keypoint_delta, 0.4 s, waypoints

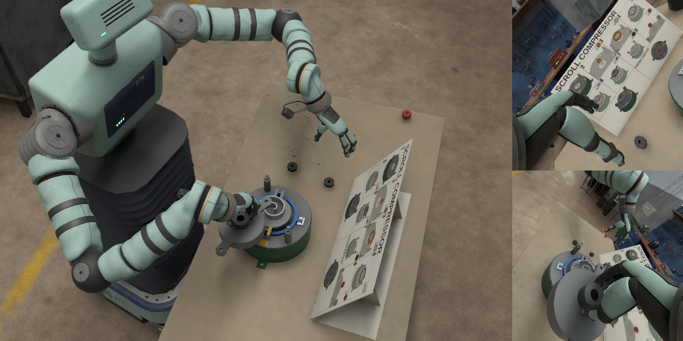R -79 1169 759, 0 100 0, 76 0 65, 32, tips 13 17 104, 18 62 105, 3 61 105. L 150 1193 993, 0 100 1, -84 0 55, 78, tips 13 6 105, 18 -85 105, 4 -84 105. Base. Camera 1367, -3 79 61, 100 4 0

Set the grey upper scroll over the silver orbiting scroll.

R526495532518500504479500498t503530490i499480494m500490497 L500500501496499502503499497t500500500i500500500m500500500 B500500500
